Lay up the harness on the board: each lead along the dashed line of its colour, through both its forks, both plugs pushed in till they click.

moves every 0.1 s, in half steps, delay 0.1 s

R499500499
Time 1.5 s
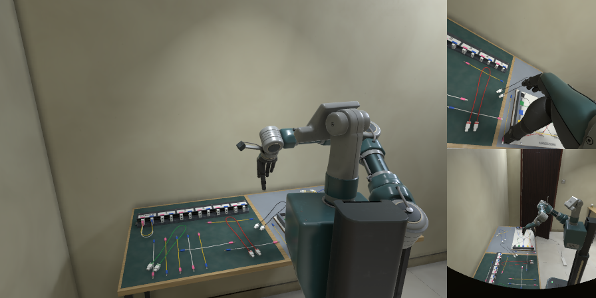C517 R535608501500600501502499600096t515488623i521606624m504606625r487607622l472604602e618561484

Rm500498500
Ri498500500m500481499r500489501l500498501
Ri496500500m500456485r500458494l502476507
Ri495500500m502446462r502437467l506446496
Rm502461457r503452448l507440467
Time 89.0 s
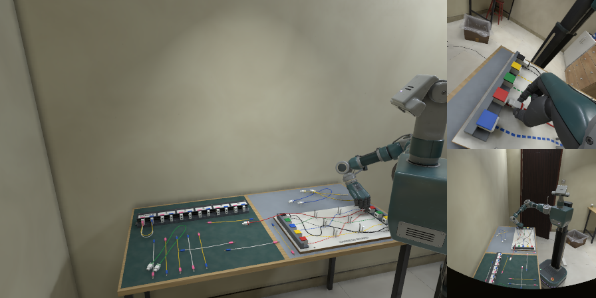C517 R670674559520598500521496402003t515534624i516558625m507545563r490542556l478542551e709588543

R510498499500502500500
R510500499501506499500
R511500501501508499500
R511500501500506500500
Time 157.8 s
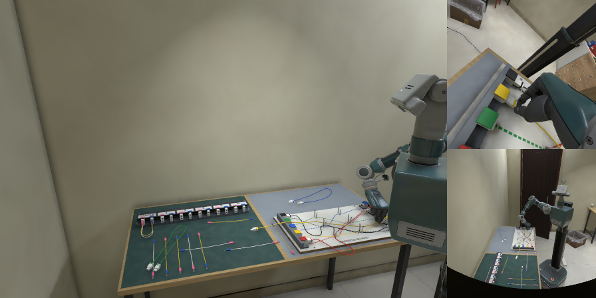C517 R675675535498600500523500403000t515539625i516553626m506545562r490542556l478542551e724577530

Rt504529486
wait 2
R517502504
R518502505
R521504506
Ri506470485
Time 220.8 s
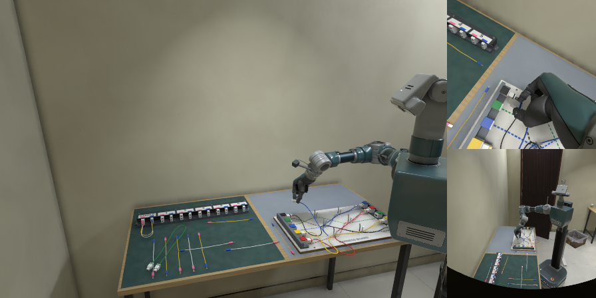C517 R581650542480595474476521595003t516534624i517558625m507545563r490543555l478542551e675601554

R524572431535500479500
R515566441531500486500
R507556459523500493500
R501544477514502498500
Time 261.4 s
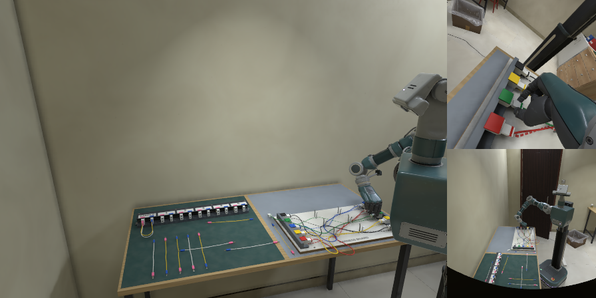C517 R676675548506600499519498402002t514536624i516560625m507545563r489543556l478542551e716576536

Rt508527488i505474488
Ri505473487
R509500498
Rt506520492i504479491
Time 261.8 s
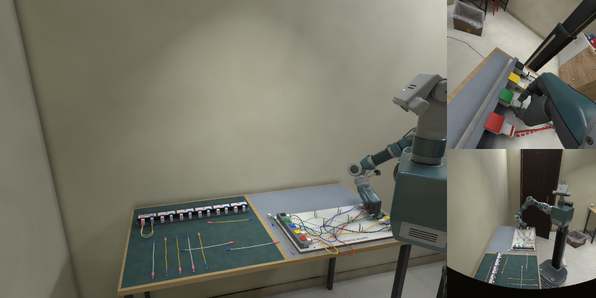C517 R675675548509600499519498402001t515536624i516560625m507545563r489543556l478542551e715577537

R506500498t502507498i500493498
R500500497500500500500t500499500i498500500
R496500498500498503500t500498500i497501500
R489500496501498507500t501498500i499501500
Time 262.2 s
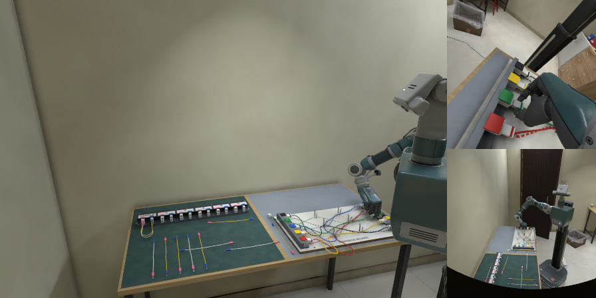C517 R676675547509600499519498402003t514535624i516561626m507545563r489543556l478542551e715577537

R479500492502496511500i500501500
R472500490502494514500i500501499
R481500493501496513500
R492500497t500499500i500500499m500500502r500499502l500499501
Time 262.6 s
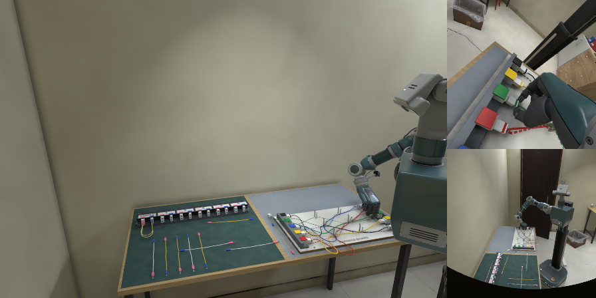C517 R672675547502600500522500402005t515533624i516563626m507545563r489543556l478542551e715577537

Ri500499500m500497504r501497503l501498505
Rt501502500m499499511r501498510l501497509
Rt500504500i500497500l501498507
Ri500496500
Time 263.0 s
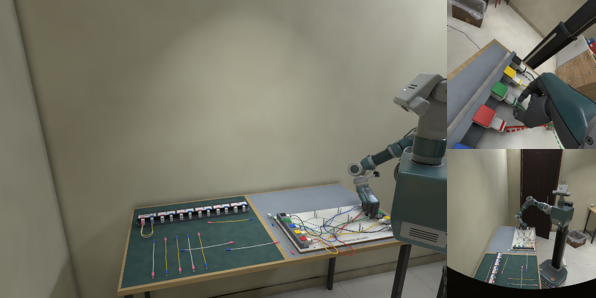C517 R671676547499600500522500402004t515534624i516562625m506542571r491540563l478539558e715577537

Rt500503500i500496500
Rt500503500i500496500
Rt500503500i500496500
Rt500503500i500496500
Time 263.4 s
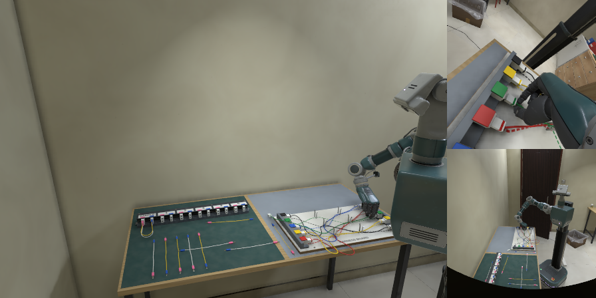C517 R671675547499600500522500402000t515537624i516558625m506544574r491541566l479539560e715577537

Rt500503500i500495500
Rt500503500i501495500
Rt500504500i501494499
Rt500505500i501493498
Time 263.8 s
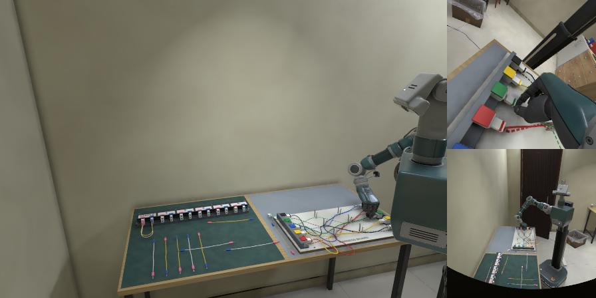C517 R671675546499600500522500402000t515540624i516555626m506544574r490541566l479539560e715577537

Rt500506500i500497499
hold
Rt501511495i502486495m500500499r500500499l500500499
Rt503522490i505474489m500500497r500500497l501500497
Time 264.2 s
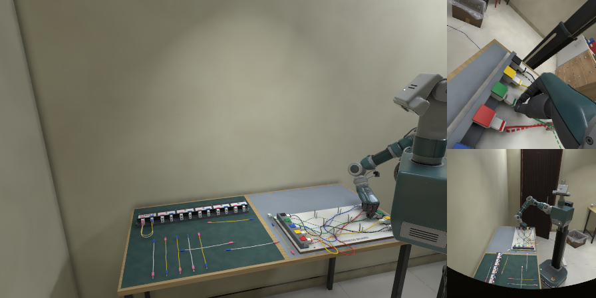C517 R671675547499600500522500402000t515542626i516555626m506544574r490541566l479539560e715577536

Rt504531485i507466483
Rm500500497r499500497l501501497
Rt504525489i506472486m501500497r499500497l501500497
R501500499t503517494i504480492m501500497r500500497l500500498
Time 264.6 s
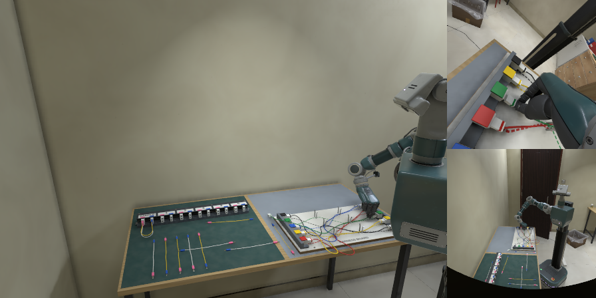C517 R671675546499600500522500402000t514545624i516552626m506544570r490541562l479539556e715577537

R503500500t502513495i503483493m500500497r500500497l500500498
R504498499m500500497r500501497l500500498
R508498501t503516494i503482493m500500497l500501498
R515498502t503520493i502480491m500500497r500501498
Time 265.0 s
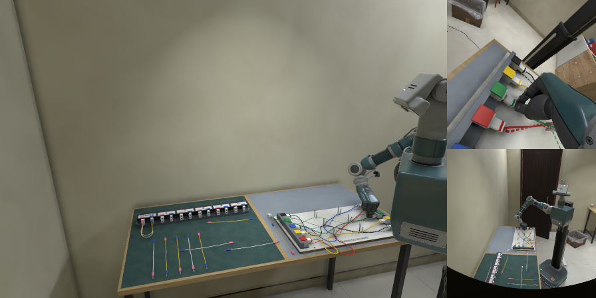C517 R671675546499600500522500402000t514543625i519551626m506544566r490541558l479539553e715577536

R520498504t504523491i503477489m500500497r500501498l500501499
R521498503t505525490i505474488m500501498l500501499
R524500503t506527488i506470485r500501499
R527500503t507529487i507468483r499501499l500501499
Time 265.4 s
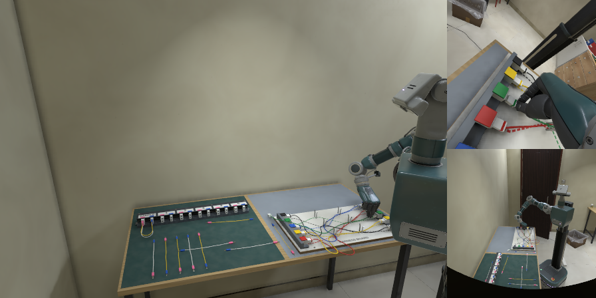C517 R672675547498600500522500403000t512545624i516553626m506545563r490542557l478541552e716576536

hold
hold
hold
hold
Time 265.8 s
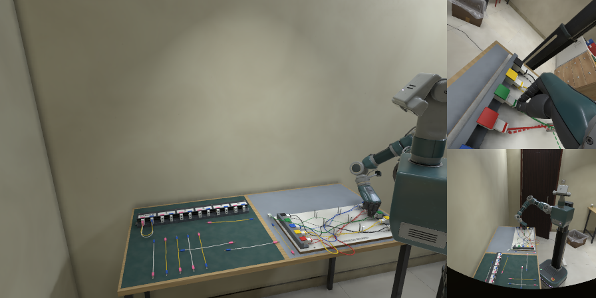C517 R673675547497600500522500402000t511546624i516553626m506545563r489543556l478542551e716575535

hold
R521502503t507525488i506470485m500500499
Rt506524489i505472486
R523500501t506522490i505473487
R521500503t506521491i505474488
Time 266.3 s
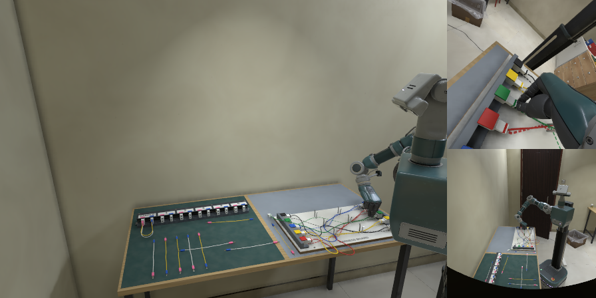C517 R673674547497600500522500402000t511546624i516553626m506545563r489543556l478542551e716575535

Rt506520492
Ri505475489
Rt506519492
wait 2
R523504501
R525504502t506518493i505476490
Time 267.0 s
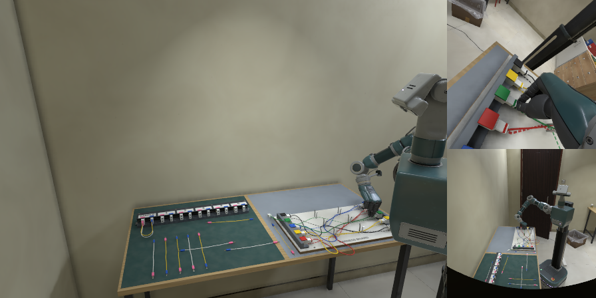C517 R673674547497600500522500402000t511546624i516553626m506545563r489543556l478542551e717574535

R527504503
hold
R517504501t505510496i503485494m500500502r500500502l500499501
R507504499t504494500i500501499m500499507r501498506l501499503
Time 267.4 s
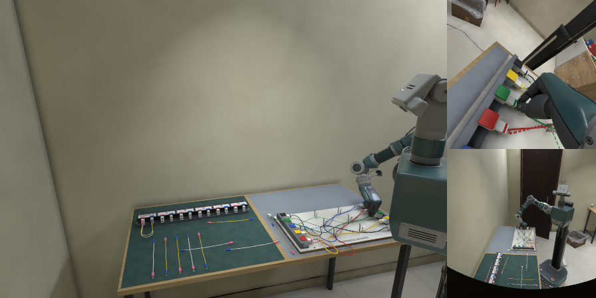C517 R673674547497600500522500402000t511546624i516553626m506545563r489543556l478542551e717574535

R499504499t504483500i499512499l501498507
R496504496t504482500i499513499m500500506r500499507l501499504
R498502494t502484500i499514499m500500502
R498498494t500494500i499510500m500500502r500500502l500500502
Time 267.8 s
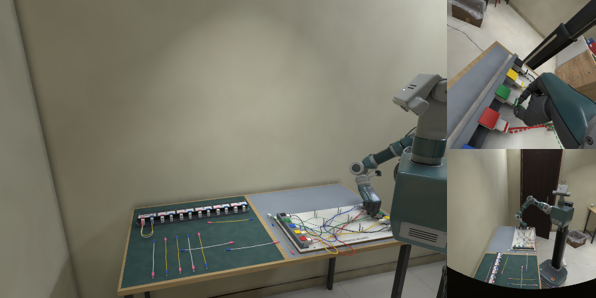C517 R673675547498600500522500402006t515532624i516561625m507544570r490541563l479540556e716575536

R496488496t500499500i500502500m500500502r500500502
R496476496i500498501
R492454497503510500500t500501500m500500502l500500501
R485438498506522498500i500498500
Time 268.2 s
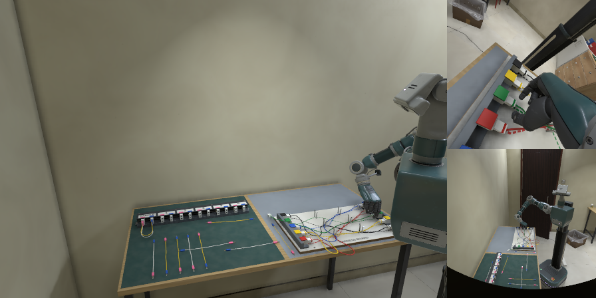C517 R673673547499600500522500402015t515526624i515569625m507544573r490540566l478540558e717575535

R470428500509540495500m500499501e520476477
R460430500510556494500i500499500l501499501e521482476
R449440503510566494500
R443452502509568492500
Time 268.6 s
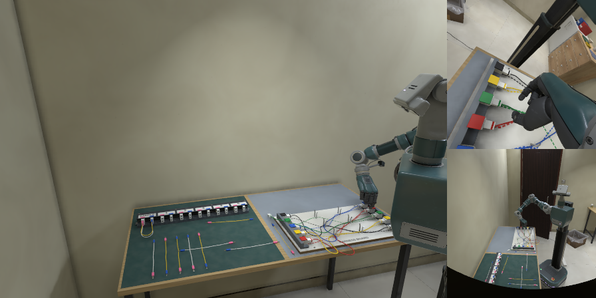C517 R668661547502600505503505400014t515527624i515567625m507544574r490541566l478539559e720570531

R439468503508570491500
R436480506508570491500
R433490506506570489500
R430498506504570489500
